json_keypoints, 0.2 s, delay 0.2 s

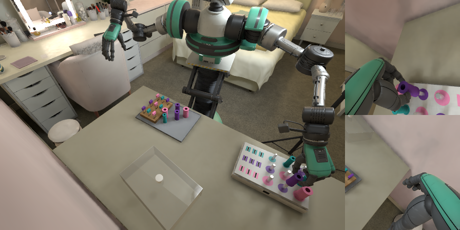R 383 -404 306, 0 0 -100, 100 0 0, 96, tips 15 -12 123, 21 106 124, 4 106 125, -13 107 122, -28 104 102. L 631 491 153, -2 1 -100, -88 -47 2, 11, tips 15 -30 124, 15 -66 125, 6 -45 63, -11 -43 56, -22 -42 51. Base. Camera 1023 209 719, -62 -30 -73, -42 91 -2
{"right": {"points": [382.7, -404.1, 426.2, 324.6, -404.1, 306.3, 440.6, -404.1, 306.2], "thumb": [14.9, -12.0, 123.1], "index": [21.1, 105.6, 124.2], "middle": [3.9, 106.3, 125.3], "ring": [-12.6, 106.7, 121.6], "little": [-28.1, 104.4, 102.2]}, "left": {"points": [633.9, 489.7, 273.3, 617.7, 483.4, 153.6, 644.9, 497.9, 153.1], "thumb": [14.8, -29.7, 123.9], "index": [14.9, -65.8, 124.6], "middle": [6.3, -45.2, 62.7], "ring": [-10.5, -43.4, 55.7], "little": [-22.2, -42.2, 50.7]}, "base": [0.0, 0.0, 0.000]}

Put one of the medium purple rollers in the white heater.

{"right": {"points": [382.3, -404.4, 426.4, 324.3, -404.4, 306.4, 440.3, -404.3, 306.4]}, "left": {"points": [627.1, 482.8, 269.2, 619.8, 481.9, 149.0, 637.5, 491.3, 149.5], "thumb": [16.0, -42.6, 120.3], "index": [16.5, -53.7, 121.1], "middle": [6.3, -44.6, 62.4], "ring": [-10.7, -43.7, 55.4], "little": [-21.5, -41.3, 51.3]}, "base": [0.1, 0.1, 0.000]}
